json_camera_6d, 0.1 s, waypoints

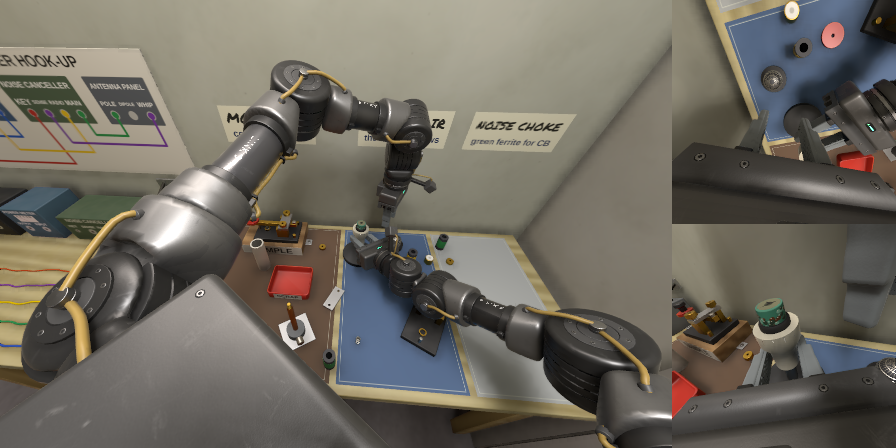R 73 40 724, -44 -41 80, 89 -31 33, 33. L 158 -17 700, 0 72 70, -50 60 -62, 42. Base. Head 39 44. Camera 614, 0 -72 -69
{"right": {"position": [0.073, 0.040, 0.724], "rotation": [-0.113, -0.857, -0.503, 0.892, -0.311, 0.329], "gripper": 0.033}, "left": {"position": [0.158, -0.017, 0.700], "rotation": [0.864, 0.348, -0.364, -0.504, 0.603, -0.618], "gripper": 0.042}, "base": [0.000, 0.000, 0.000], "head": [0.687, 0.765]}

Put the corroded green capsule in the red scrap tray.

{"right": {"position": [0.073, 0.040, 0.724], "rotation": [-0.115, -0.858, -0.501, 0.892, -0.310, 0.328], "gripper": 0.000}, "left": {"position": [0.134, -0.030, 0.678], "rotation": [0.868, 0.347, -0.355, -0.496, 0.604, -0.623], "gripper": 0.042}, "base": [0.000, 0.000, 0.000], "head": [0.676, 0.764]}
